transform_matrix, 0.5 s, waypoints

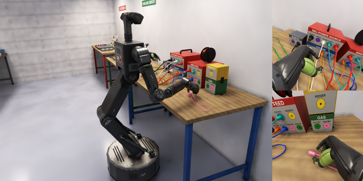R 501 -198 840, 16 66 -74, 97 -24 -1, 19, tips 14 23 124, 15 71 125, 6 44 74, -10 40 66, -22 39 59. L 457 353 1021, 42 -66 -62, -85 -53 0, 18, tips 15 -23 124, 15 -70 125, 6 -43 74, -10 -40 66, -22 -39 60. Base. Camera -480 -1549 1457, 31 89 -34, 94 -35 -5
right matrix: 0.184 0.971 0.156 0.501 0.715 -0.241 0.657 -0.198 0.675 -0.009 -0.738 0.840; gripper: 0.019; thumb: 0.014 0.023 0.124; index: 0.015 0.071 0.125; middle: 0.006 0.044 0.074; ring: -0.010 0.040 0.066; little: -0.022 0.039 0.059
left matrix: 0.332 -0.845 0.418 0.457 -0.527 -0.534 -0.661 0.353 0.782 -0.001 -0.623 1.021; gripper: 0.018; thumb: 0.015 -0.023 0.124; index: 0.015 -0.070 0.125; middle: 0.006 -0.043 0.074; ring: -0.010 -0.040 0.066; little: -0.022 -0.039 0.060
base: 0.000 0.000 0.000

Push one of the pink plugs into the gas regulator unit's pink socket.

right matrix: 0.185 0.970 0.158 0.501 0.714 -0.243 0.656 -0.198 0.675 -0.009 -0.738 0.838; thumb: 0.015 0.023 0.124; middle: 0.007 0.043 0.074
left matrix: 0.333 -0.845 0.418 0.457 -0.527 -0.534 -0.661 0.353 0.782 0.000 -0.623 1.020; index: 0.016 -0.070 0.126; little: -0.021 -0.039 0.060
